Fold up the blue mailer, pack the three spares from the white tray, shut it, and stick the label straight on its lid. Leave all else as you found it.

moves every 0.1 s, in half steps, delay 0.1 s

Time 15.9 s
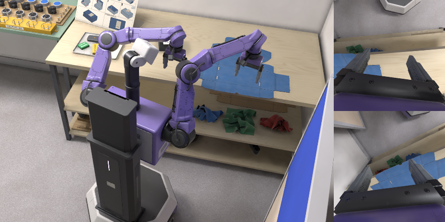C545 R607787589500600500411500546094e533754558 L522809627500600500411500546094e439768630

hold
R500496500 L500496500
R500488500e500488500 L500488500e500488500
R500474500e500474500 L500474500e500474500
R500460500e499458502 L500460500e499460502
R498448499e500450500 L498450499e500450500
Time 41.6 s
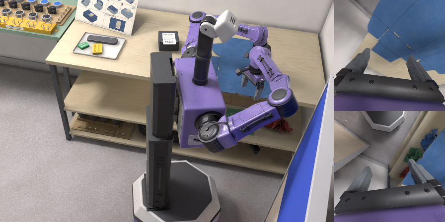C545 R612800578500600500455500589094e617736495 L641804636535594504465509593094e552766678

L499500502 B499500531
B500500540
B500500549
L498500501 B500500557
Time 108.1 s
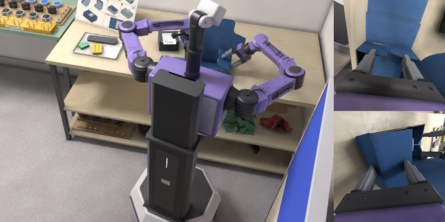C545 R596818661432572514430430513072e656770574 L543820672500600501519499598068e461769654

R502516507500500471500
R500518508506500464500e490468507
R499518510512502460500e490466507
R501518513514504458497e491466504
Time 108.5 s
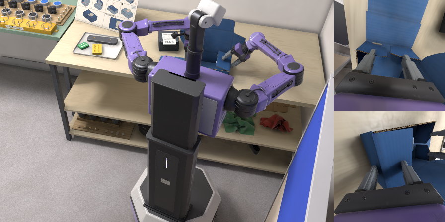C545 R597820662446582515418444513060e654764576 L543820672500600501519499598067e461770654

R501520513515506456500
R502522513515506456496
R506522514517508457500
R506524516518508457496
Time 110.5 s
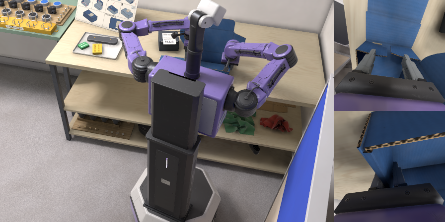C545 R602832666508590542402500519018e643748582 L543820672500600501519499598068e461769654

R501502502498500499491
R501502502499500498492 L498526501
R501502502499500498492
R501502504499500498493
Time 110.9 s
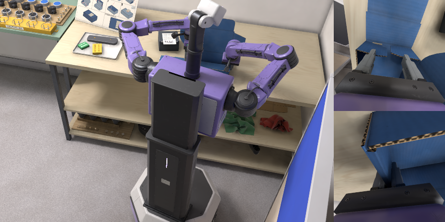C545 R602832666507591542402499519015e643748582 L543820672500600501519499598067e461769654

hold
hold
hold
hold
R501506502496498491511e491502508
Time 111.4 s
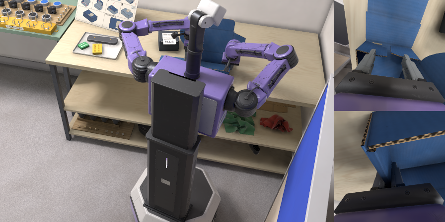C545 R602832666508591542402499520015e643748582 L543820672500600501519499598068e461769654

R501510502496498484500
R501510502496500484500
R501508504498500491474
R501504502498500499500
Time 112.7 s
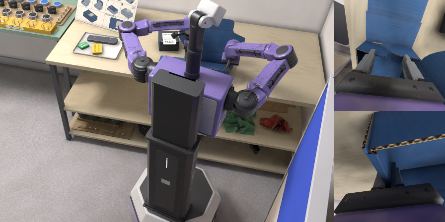C545 R602832666509591541402501519013e642748582 L543820672500600500519500598069e461769654

R501510502 L498520501
R501518502 L497512503500498500500
R501522502 L493498502500486500500
R501524502 L488482505500472500460
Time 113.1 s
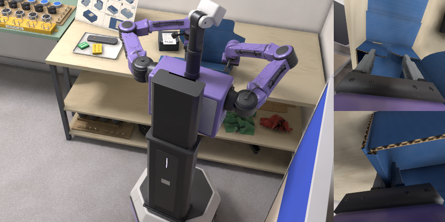C545 R602833666508591542402500519014e643749582 L543820672500600500519500598069e461769654

R499524502 L475466507500450500460
R500524500 L460458509500432500460
L440472512500420500466e449478475
L423494515498418499500e438496470
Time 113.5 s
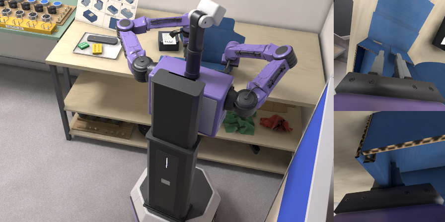C545 R602835667508591541402500519014e642750583 L539815673500600501492499600025e457765652

L413512519498418501500e435508467
L412514518499418502500
R500512500 L412516518499418502500
R500508500 L410516518500418500500
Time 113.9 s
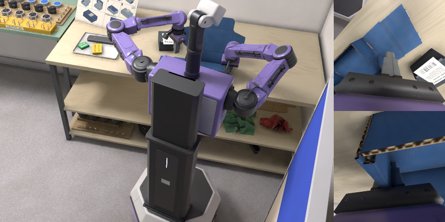C545 R602836666508591540402500519014e642750583 L524815676500600500444500583000e445765646

Re504508499 L409516520500418500500
L410518518500420500500
L416534516499430502500
L425550514499444502500
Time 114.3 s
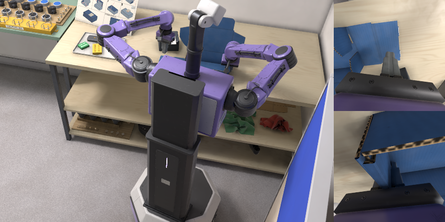C545 R602836666508591540402500519014e643750583 L508818679500600501411500545000e434767638

L443564511499464502500
L462564508
L480546505
L493522502
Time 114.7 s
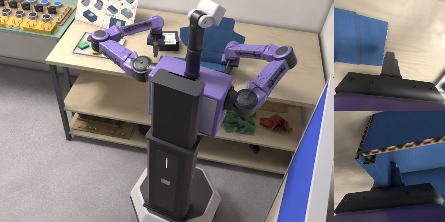C545 R602836666508591540402500519014e643750583 L496829681500600500402500519000e428771632

hold
hold
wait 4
L500498500
hold
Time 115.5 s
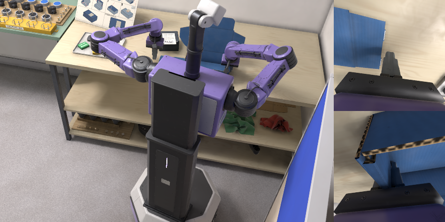C545 R602836666508591540402500519014e643750583 L495831681500600500402500519000e428771632

hold
hold
L502516501
L501530502
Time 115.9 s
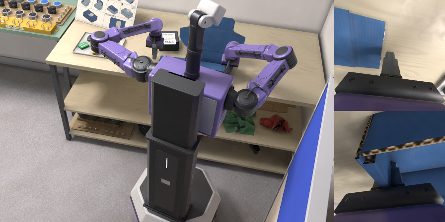C545 R602836666508591540402500519014e643750583 L495830681500600500402500519000e428771631

L504536501
L506532502501500498500
L507528498
L509524498
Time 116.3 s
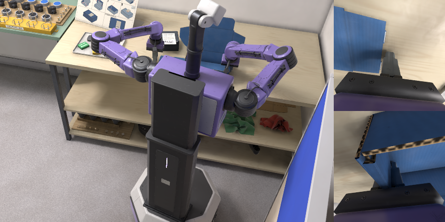C545 R602836666508591540402500519014e643750583 L496837681500600500402500519000e429772632

L518514497
L524506496
L520504497
L511502499
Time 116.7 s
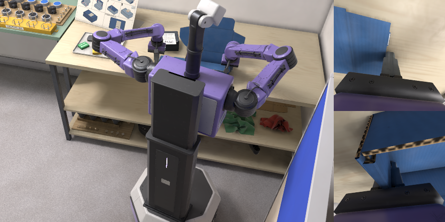C545 R602836666508591540402500519014e643750583 L499838681500600501402500519000e430772633

L509488498
L511470499497500495500
L517448499493500473500
L524438496490500447500
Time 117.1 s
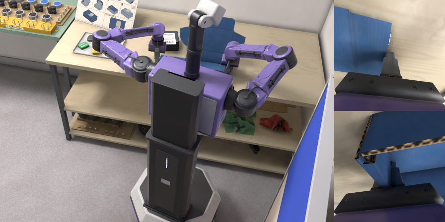C545 R602836666508591540402500519014e643750583 L499835680501600500402501519000e430771634

R498508501 L528444496489500437500
L528456496490500441500
L528466496490500449500
L531474494490500449500
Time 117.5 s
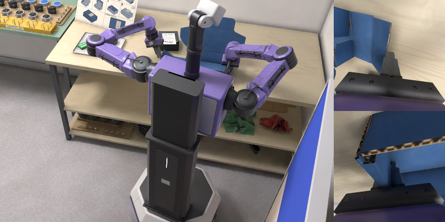C545 R602836666508591540402500519014e643750583 L503826680535594493408535518000e424773626

L538502492488500440500
L540532493488500434500
L540556493490498441500
L538558496492498456510
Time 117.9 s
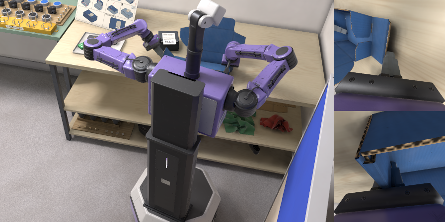C545 R602836666508591540402500519014e643750583 L510828678568572486429569514000e421776621

L534514497496498476509
L540470493497500489528
L553450490
L555446491500500500521
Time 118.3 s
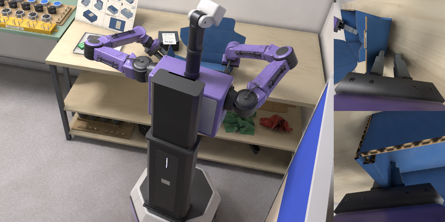C545 R602836666508591541402500519014e643750583 L515828677575564485437577512027e421776622

L562458489
L568472488500500500510
L572484487501500504500
Re497500503 L577494487502500509500e531492544
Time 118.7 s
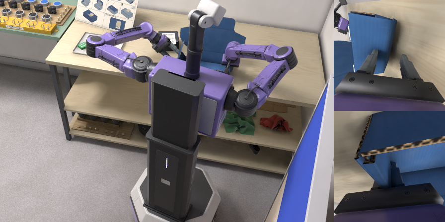C545 R602836666508591541402500519014e643750583 L526821675575564486437577512058e423774626

L575498486503500518500
L572498487504502522500
L564498487504502524500
L555502491506500523500
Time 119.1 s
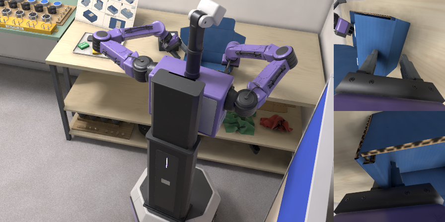C545 R602836666508591541402500519014e643750583 L540819672567573487429569514057e432771636

L537508496512500524503
L522512502521500529500
L510514507528498533500
L504518509529496535496
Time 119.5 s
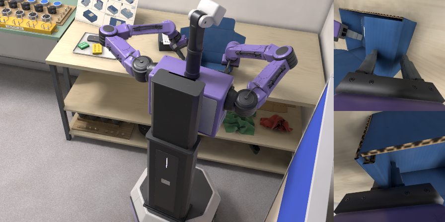C545 R602836666508591541402500519014e643750583 L545820672557582493420557519061e437768640

L501520511529494535500
L501522513529494535496
L498522514532492534500e543474523
L498522514534490533496e547476524
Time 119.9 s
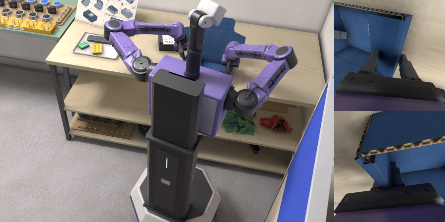C545 R602836666508591541402500519014e643750583 L546824674538592511409534524053e444763645

L498524516532488532500e551478525
L498526516530488532494
L498530516529488531500
L496530513526490526496
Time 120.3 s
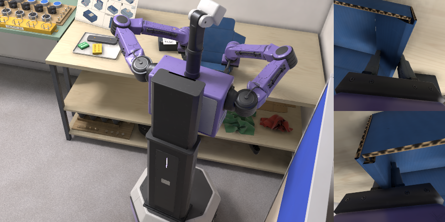C545 R602836666508591540402500519014e643750583 L545828676516593534403509522044e455757650

L495530509519490522500
L492528506510492517500
L486520504505494512500
L480512505502498509490
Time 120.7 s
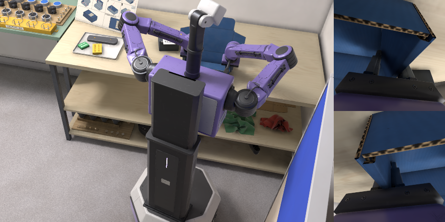C545 R602836666508591540402500519014e643750583 L544832677504590542402497517040e462755652

L482504503500502506500
L486502504499504504490
L491502504499504502490
L495502503499502502490
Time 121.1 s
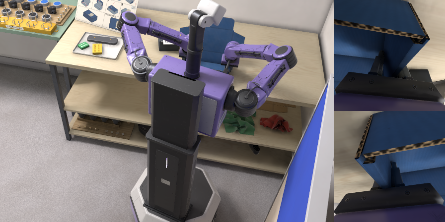C545 R601835666508591541402500519014e643750583 L542832678504590543402496519027e461755651

L498500501499500498490
L499498502498500493490
L499498502497500495490
L499498502498500499491
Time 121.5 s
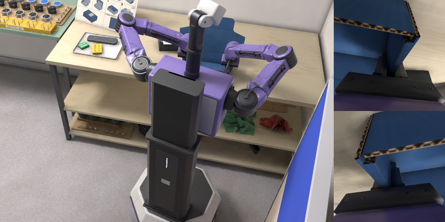C545 R601836666508591541402500519014e643750583 L542832678509590542402500519016e458756651

L502500501499500502492
L502500501499500502493
L502500501499500502493
L502500501499500502493
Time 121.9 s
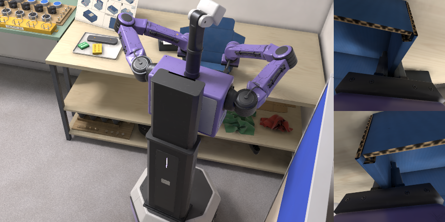C545 R602836666508591541402500519014e643750583 L542832678509591542402501519014e457756650

hold
L502500501500500500508
hold
L502502501
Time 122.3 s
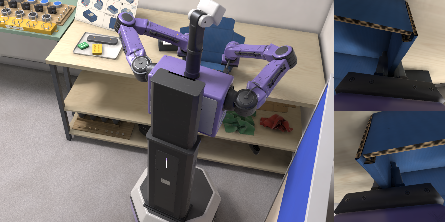C545 R602836666508591541402500519014e643750583 L542832678508591542402500519014e458756650

L502510501
L502518499
L502522499e503516505
L502526499e505516505
L502526501
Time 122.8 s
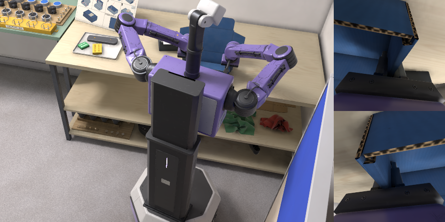C545 R602836666508591541402500519014e643750583 L542833678508590542402500519014e458757651

L502524501
hold
hold
hold
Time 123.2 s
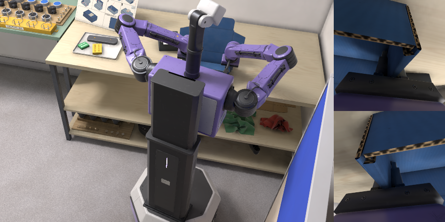C545 R602836666508591541402500519014e643750583 L542835678508591541402500519015e458758651

L501502502502500509511
L499488502504500514500
L501484502504500514500
L501488502504500507474
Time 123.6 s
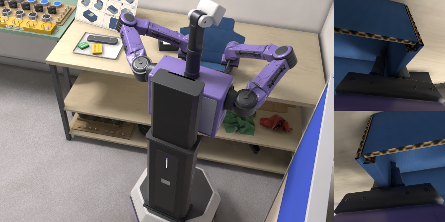C545 R602836666508591541402500519014e643750583 L542834678504591542402495519025e460757652

L501496502502500501500
L499498502499500496500
L502498501498500493500
L502498501498498491500
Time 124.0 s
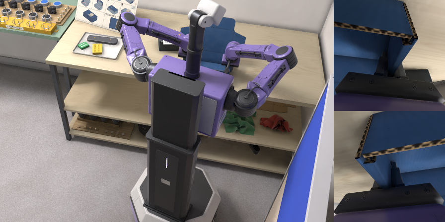C545 R602836666508591540402500519014e643750583 L542832678505591542402497519014e460756651

L501498502
hold
L501498502501500498500
hold
hold
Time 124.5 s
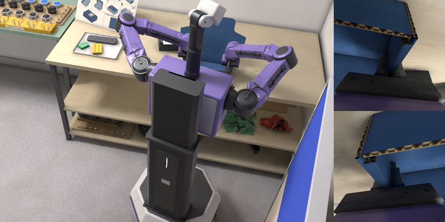C545 R602836666508591540402500519014e643750583 L542832678507591542402499519013e458756651

hold
L499504502501500498505
L499508502
L499512502
L500514500
